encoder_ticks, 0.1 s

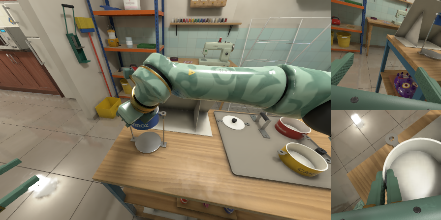R joints 118 -5 -88 93 -113 70 12, 436 216 189, 18 55 -82, 95 -31 0, 6. L joints -42 4 69 118 -63 72 -107, 222 503 76, 99 -15 -7, -15 -99 -2, 110. Torso joints 201. Base. Head 18 38. Camera 211 26 446, 75 24 -62, 30 -95 0
3394,1994,1050,3105,766,2840,2179,6,1569,2095,2837,3391,1337,2866,831,110,201,0,0,2048,2247,2484

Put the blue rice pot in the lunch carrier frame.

3393,1995,1049,3107,764,2839,2181,0,1569,2095,2837,3391,1337,2866,831,110,201,0,0,2048,2247,2484
